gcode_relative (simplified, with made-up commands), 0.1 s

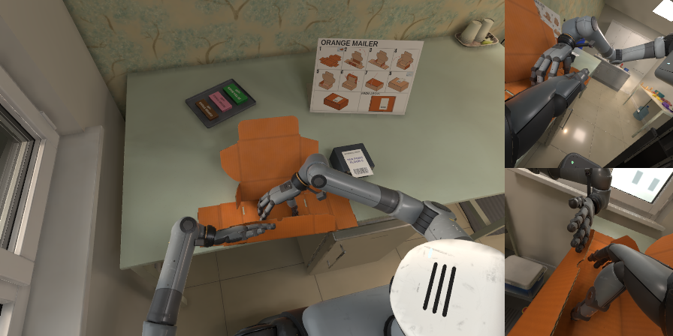R 452 49 1021, -31 11 -95, 13 99 7, 96, tips 16 -10 122, 29 107 123, 6 102 126, -18 107 121. L 327 162 1066, -74 -52 -43, -55 83 -6, 28, tips 58 -103 74, 33 -143 97, 6 -153 101, -22 -144 96. Base. Camera 78 243 1938, 53 -14 -84, -23 -97 2

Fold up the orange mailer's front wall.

T1 G91 G1 X0.0 Y0.0 Z0.0 A0.0 B0.0 C0.0 S95.5
T1 M100 (middle) 0.0 1.6 -0.1
T2 G91 G1 X0.5 Y0.1 Z-0.1
